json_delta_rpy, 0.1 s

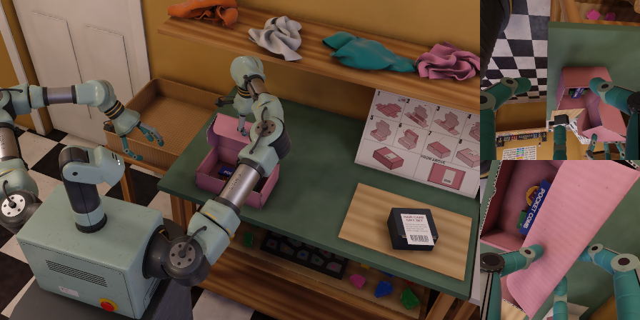R 649 -177 216, 13 -1 -99, 99 -11 13, 43, tips 0 -31 146, 24 15 145, -24 15 145. L 498 111 173, 9 -58 -81, 89 41 -20, 82, tips 0 49 147, 42 -24 147, -43 -25 147. Base. Camera -532 -514 1237, 69 21 -69, 31 -95 2

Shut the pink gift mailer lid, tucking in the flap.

{"right": {"position": {"x": -0.5, "y": 0.3, "z": -1.5}, "rotation": {"roll": -0.2, "pitch": -2.2, "yaw": 0.2}, "grip": 0.40}}
